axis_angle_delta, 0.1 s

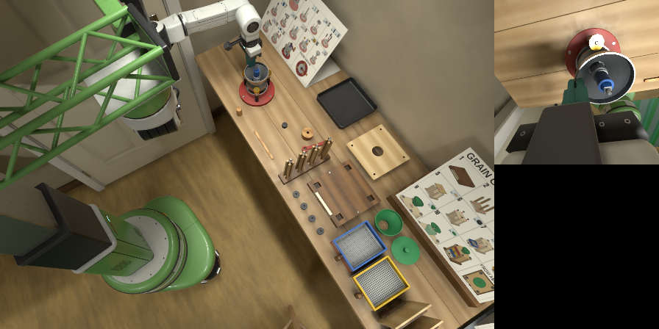R 792 220 145, 0 0 -100, -14 -99 0, 4. Base. Camera 295 -491 1203, 19 32 -93, 80 -60 -4

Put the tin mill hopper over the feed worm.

position: 0.0 -0.1 -0.1; rotation: -0.98 -0.11 0.19 0.1; gripper: 0.0
base: 0.0 0.0 0.0
